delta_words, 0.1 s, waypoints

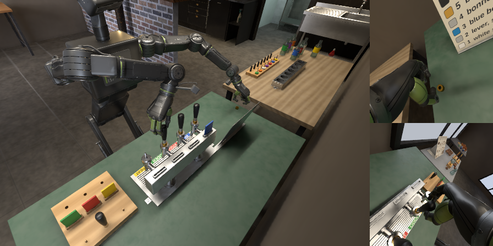R -70 524 519, 0 100 0, -52 0 -85, 31, tips 16 24 124, 23 70 125, 6 70 125, -10 40 60, -22 40 55. L 393 740 989, 0 100 -1, -85 0 53, 19, tips 17 -23 106, 17 -70 108, 6 -43 74, -10 -40 66, -22 -39 60. Base. Camera 1590, 2 69 73, 100 -3 0

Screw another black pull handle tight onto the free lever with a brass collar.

R left 1 up 1 ccw 27 close 1t500501500i500500500m500500500r500500499l500500500 L left 1 up 1 tipaway 0 close 1t501500500i500500500m500500500r500500500l500500499 B500500500
